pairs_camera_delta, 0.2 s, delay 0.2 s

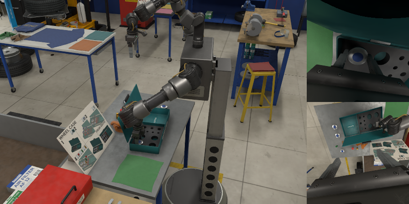R -127 -322 1866, 2 84 54, -19 54 -82, 110. L -99 270 1951, 3 84 54, 25 -53 81, 56. Base. Camera 2168, -2 -84 -54

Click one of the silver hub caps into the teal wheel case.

R: position x=+0 y=+0 z=+0 | L: position x=-2 y=-3 z=-1 rotation rx=+0.1 ry=-0.7 rz=+0.2 grip=-10
